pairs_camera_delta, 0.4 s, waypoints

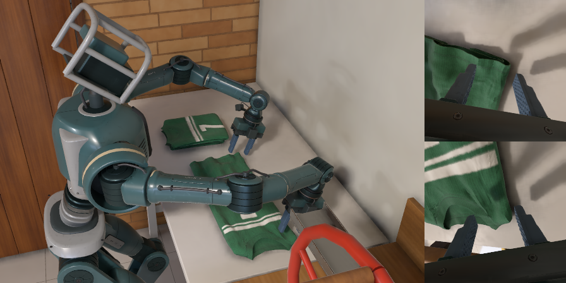R 234 256 1450, -31 84 44, 90 11 42, 55. L 98 31 1791, -33 84 44, 89 13 43, 55. Base. Camera 1863, -1 -83 -56

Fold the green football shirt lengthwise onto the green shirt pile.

R: position x=+0 y=-6 z=-4 rotation rx=+1.0 ry=+1.5 rz=-2.2 | L: position x=+0 y=-7 z=-4 rotation rx=+1.0 ry=+1.5 rz=-2.3 | base forward=+0 left=+0 turn_left=+0.0
